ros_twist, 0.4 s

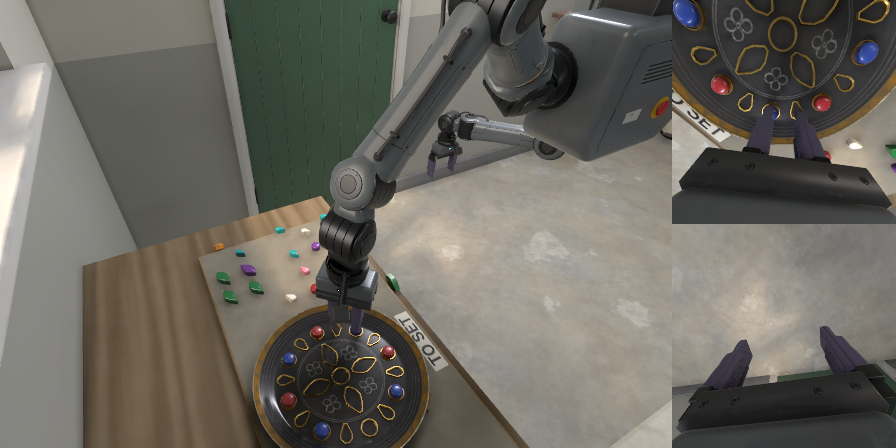R 529 -81 577, 0 0 -100, 0 100 0, 94. L -96 705 824, 0 0 -100, 72 70 0, 30. Base. Camera -474 922 1410, 68 -36 -64, -47 -88 -1

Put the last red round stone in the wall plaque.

right_twist: {linear: {x: 0.000, y: 0.000, z: 0.000}, angular: {x: 0.00, y: 0.00, z: 0.00}}
right_gripper: {position: 0.094}
left_twist: {linear: {x: 0.074, y: 0.007, z: 0.047}, angular: {x: 0.00, y: 0.00, z: 0.00}}
left_gripper: {position: 0.030}
cmd_vel: {linear: {x: 0.000, y: 0.000}, angular: {z: 0.000}}
